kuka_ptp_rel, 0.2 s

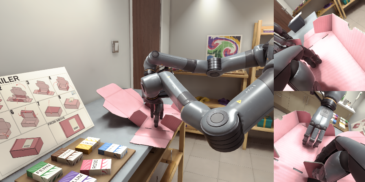R joints 63 26 -36 60 93 -91 -54, 623 -47 926, -19 2 -98, -8 100 3, 6, tips 17 34 124, 24 56 125, 6 58 125, -14 58 121. L joints 33 45 -34 109 75 -71 -28, 541 91 878, 1 -1 -100, -24 97 -2, 75, tips 17 -1 123, 28 -93 125, 6 -93 125, -17 -92 121. Torso joints 632. Base. Camera 209 938 1240, 45 -86 -24, -89 -46 -1

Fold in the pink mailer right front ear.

R: GRIP(0.2)
R: SET_thumb({thumb_x 0.0, thumb_y 2.8, thumb_z 0.0})
R: SET_index({index_x 0.6, index_y -2.3, index_z 0.0})
R: SET_middle({middle_x 0.0, middle_y -3.4, middle_z -0.1})
R: SET_ring({ring_x 0.3, ring_y -2.9, ring_z 0.0})
L: GRIP(60.4)
